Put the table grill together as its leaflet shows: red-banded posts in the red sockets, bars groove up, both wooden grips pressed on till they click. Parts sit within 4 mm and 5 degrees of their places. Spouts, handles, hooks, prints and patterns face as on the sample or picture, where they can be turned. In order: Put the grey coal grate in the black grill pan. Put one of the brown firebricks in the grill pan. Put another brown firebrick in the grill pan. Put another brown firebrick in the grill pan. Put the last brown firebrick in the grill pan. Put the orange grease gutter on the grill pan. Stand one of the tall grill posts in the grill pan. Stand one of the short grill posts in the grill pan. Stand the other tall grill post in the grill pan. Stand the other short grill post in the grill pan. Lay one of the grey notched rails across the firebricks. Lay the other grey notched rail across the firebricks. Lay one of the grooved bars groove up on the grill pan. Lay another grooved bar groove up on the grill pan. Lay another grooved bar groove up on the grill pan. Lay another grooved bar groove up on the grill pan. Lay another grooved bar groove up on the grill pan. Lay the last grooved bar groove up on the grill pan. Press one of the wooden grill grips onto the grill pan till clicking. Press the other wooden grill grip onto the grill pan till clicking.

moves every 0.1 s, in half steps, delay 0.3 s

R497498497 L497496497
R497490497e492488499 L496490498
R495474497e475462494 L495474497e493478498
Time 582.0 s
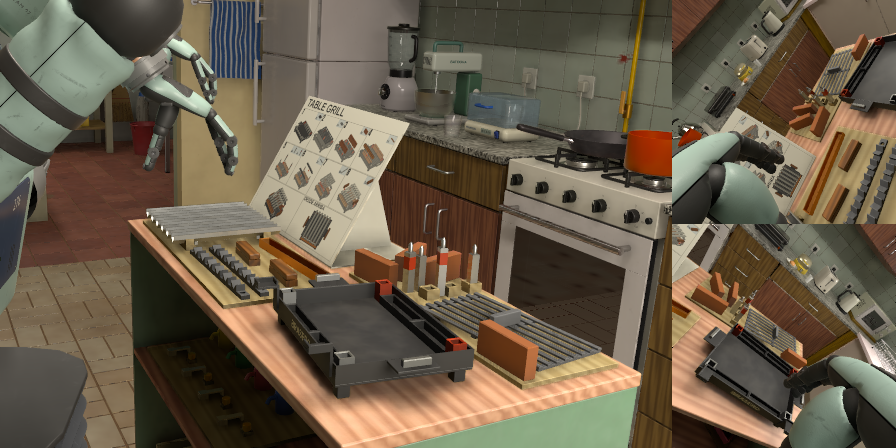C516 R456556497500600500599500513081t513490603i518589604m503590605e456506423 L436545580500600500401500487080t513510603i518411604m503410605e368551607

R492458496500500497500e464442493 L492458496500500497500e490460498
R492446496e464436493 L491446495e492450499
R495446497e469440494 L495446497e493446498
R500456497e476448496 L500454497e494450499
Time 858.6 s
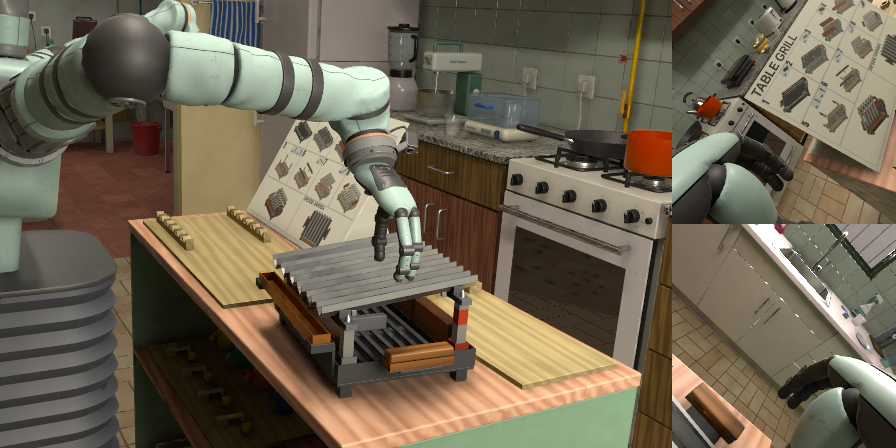C516 R518575474499600500539500408058t512504604i518574605m503575605e447521457 L434561700500600499400500498040t513487604i518435605m503434605e344545695

R462458513
R476474509
R487486503
hold
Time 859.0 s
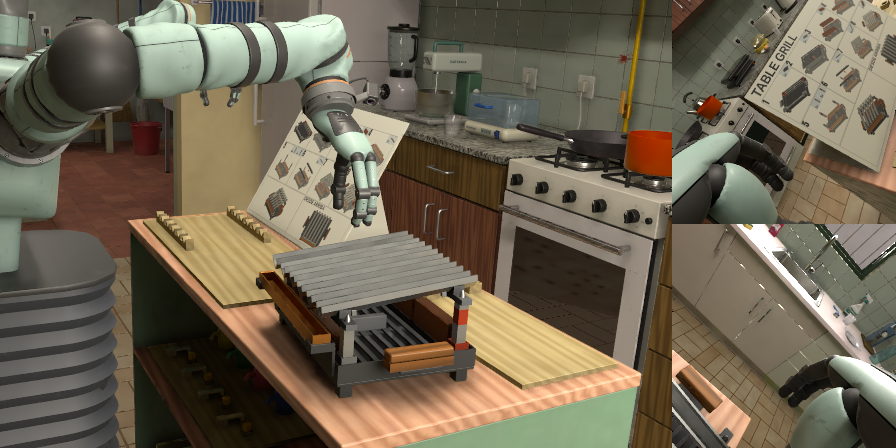C516 R506562479499600500539500408060t512503604i518575605m503576605e440523452 L434561700500600499400500498040t513487604i518435605m503434605e344545695

hold
hold
hold
hold
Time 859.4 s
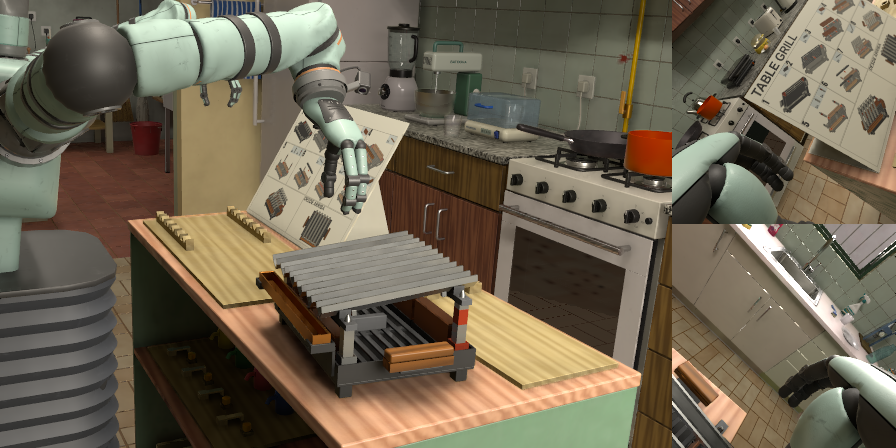C516 R504560479499600500539500408060t512503604i518575605m503576605e439523452 L434561700500600499400500498040t513487604i518435605m503434605e344545695

hold
hold
hold
hold
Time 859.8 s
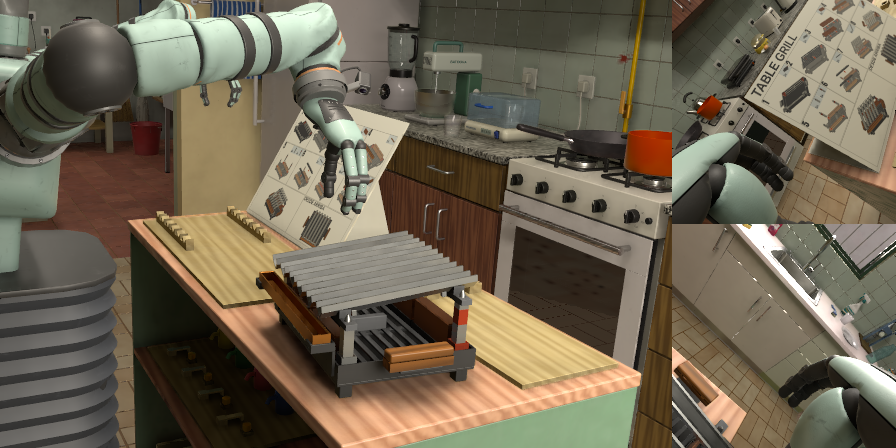C516 R504560479498600500539500408060t512503604i518575605m503576605e439523452 L434561700500600499400500498040t513487604i518435605m503434605e344545695

hold
hold
hold
hold
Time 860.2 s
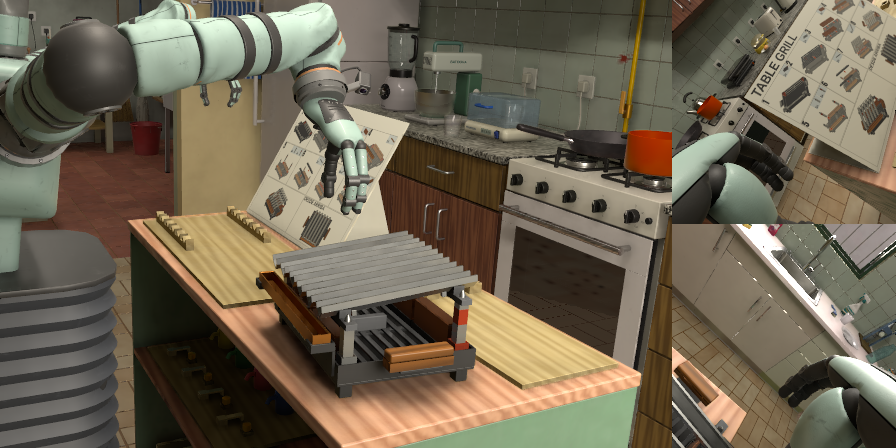C516 R504560479498600500539500408060t512503604i518575605m503576605e439523452 L434561700500600499400500498040t513487604i518435605m503434605e344545695

done
